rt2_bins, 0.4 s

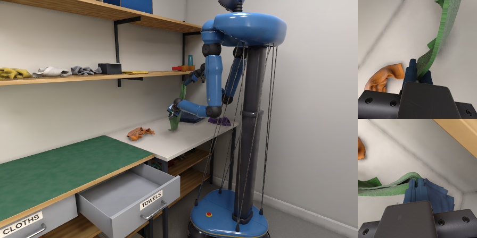R 547 -165 1204, 76 15 -63, 54 -68 49, 4. L 509 85 962, 68 -40 -62, -74 -41 -54, 7. Base. Camera -592 1381 1383, 60 -76 -25, -79 -62 1

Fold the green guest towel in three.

0 129 117 109 156 130 95 249 137 149 155 161 117 128 255 128 128 128
